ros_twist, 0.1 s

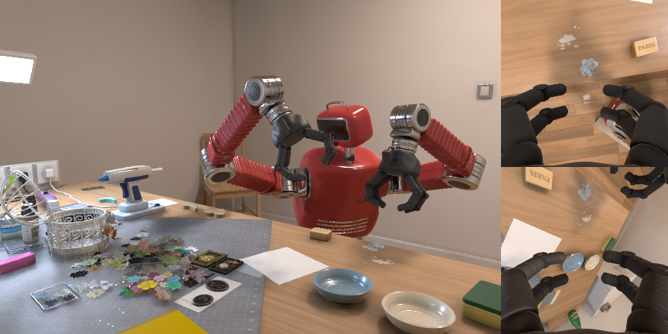R 700 -287 191, 45 43 -78, 27 78 57, 48, tips 18 -32 131, 18 32 131, -18 32 131, -18 -32 131. L 655 -81 83, 17 -25 -95, -82 -57 0, 48, tips 18 32 131, 18 -32 130, -18 -32 130, -18 32 130. Camera 1475 -532 331, -98 12 -16, 12 99 0

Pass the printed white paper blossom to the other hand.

right_twist: {linear: {x: 0.010, y: -0.042, z: 0.042}, angular: {x: 0.09, y: -0.17, z: 0.08}}
right_gripper: {position: 0.048}
right_thumb: {thumb_x: 0.000, thumb_y: 0.000, thumb_z: 0.000}
right_index: {index_x: 0.000, index_y: 0.000, index_z: 0.000}
right_middle: {middle_x: 0.000, middle_y: 0.000, middle_z: 0.000}
right_ring: {ring_x: 0.000, ring_y: 0.000, ring_z: 0.000}
left_twist: {linear: {x: 0.046, y: -0.113, z: -0.078}, angular: {x: 0.30, y: 0.20, z: -0.01}}
left_gripper: {position: 0.048}
left_thumb: {thumb_x: 0.000, thumb_y: 0.000, thumb_z: 0.000}
left_index: {index_x: 0.000, index_y: 0.000, index_z: 0.000}
left_middle: {middle_x: 0.000, middle_y: 0.000, middle_z: 0.000}
left_ring: {ring_x: 0.000, ring_y: 0.000, ring_z: 0.000}
